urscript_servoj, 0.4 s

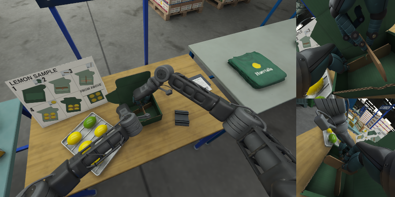R joints 50 34 -50 79 88 -73 -56, 576 -125 120, 0 7 -100, 9 99 7, 0, tips 15 39 124, 25 51 126, 6 53 125, -10 43 56. L joints 51 12 -78 86 6 -80 88, 579 -42 58, 18 -6 -98, -96 -21 -17, 0, tips 16 -40 124, 17 -53 125, 6 -45 62, -10 -43 55. Torso joints 376. Camera 226 -26 728, 51 -20 -83, -37 -93 0
servoj([0.8743, 0.5853, -0.8723, 1.3866, 1.5434, -1.2710, -0.9772]) # right
rq_move(255) # right
set_thumb([0.015, 0.039, 0.124]) # right
set_index([0.025, 0.051, 0.126]) # right
set_middle([0.006, 0.053, 0.125]) # right
set_ring([-0.010, 0.043, 0.056]) # right
servoj([0.8937, 0.2018, -1.3594, 1.4948, 0.1053, -1.3903, 1.5399]) # left
rq_move(255) # left
set_thumb([0.016, -0.040, 0.124]) # left
set_index([0.017, -0.053, 0.125]) # left
set_middle([0.006, -0.045, 0.062]) # left
set_ring([-0.010, -0.043, 0.055]) # left
set_torso([0.376])

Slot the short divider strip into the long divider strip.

servoj([0.8946, 0.5512, -0.8785, 1.3327, 1.5577, -1.3019, -1.0400]) # right
set_thumb([0.018, 0.057, 0.117]) # right
set_index([0.021, 0.041, 0.122]) # right
set_middle([0.005, 0.045, 0.121]) # right
servoj([0.8938, 0.2025, -1.3588, 1.4951, 0.1065, -1.3897, 1.5391]) # left
set_thumb([0.022, -0.057, 0.118]) # left
set_index([0.019, -0.037, 0.119]) # left
